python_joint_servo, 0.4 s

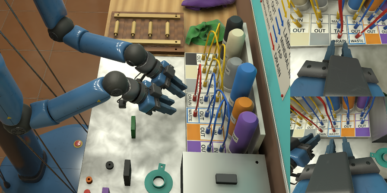R joints -14 -4 118 -3 -65 4, 551 -108 140, 74 14 -66, 18 -98 0, 24. L joints -26 5 96 -15 -54 20, 592 14 73, 74 -14 -66, -18 -98 0, 24. Torso joints 742. Base. Camera 528 -812 1111, -5 61 -79, 100 6 -2
right.servo_j([-0.248, -0.077, 2.066, -0.053, -1.139, 0.063])
right.gripper.move(0.024)
left.servo_j([-0.460, 0.083, 1.674, -0.261, -0.938, 0.345])
left.gripper.move(0.024)
torso.move(0.742)
base.move(0.000, 0.000, 0.000)

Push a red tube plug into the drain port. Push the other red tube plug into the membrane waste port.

right.servo_j([-0.296, -0.126, 2.212, -0.139, -1.373, 0.194])
right.gripper.move(0.049)
left.servo_j([-0.459, -0.041, 2.007, -0.257, -1.287, 0.373])
left.gripper.move(0.049)
